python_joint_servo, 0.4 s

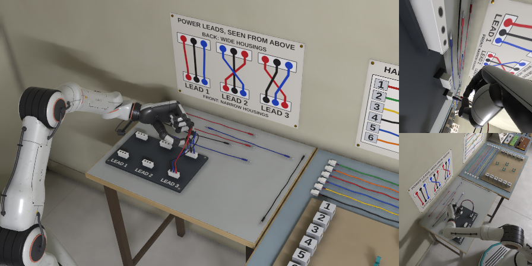R joints -34 38 92 -107 82 28, 704 121 858, 10 -92 -39, 99 12 -1, 0, tips 25 55 154, 26 75 157, 10 64 89, -14 61 79, -31 59 72. Torso joints 380. Base. Camera -66 -1007 2030, 45 62 -64, 78 -62 -6
arm.servo_j([-0.599, 0.671, 1.614, -1.864, 1.439, 0.492])
arm.gripper.move(0.000)
arm.move_thumb(0.025, 0.055, 0.154)
arm.move_index(0.026, 0.075, 0.157)
arm.move_middle(0.010, 0.064, 0.089)
arm.move_ring(-0.014, 0.061, 0.079)
arm.move_little(-0.031, 0.059, 0.072)
torso.move(0.380)
base.move(0.000, 0.000, 0.000)

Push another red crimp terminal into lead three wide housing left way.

arm.servo_j([-0.598, 0.673, 1.632, -1.871, 1.436, 0.515])
arm.move_thumb(0.026, 0.060, 0.152)
arm.move_index(0.027, 0.072, 0.155)
arm.move_ring(-0.015, 0.061, 0.079)
arm.move_little(-0.030, 0.059, 0.073)
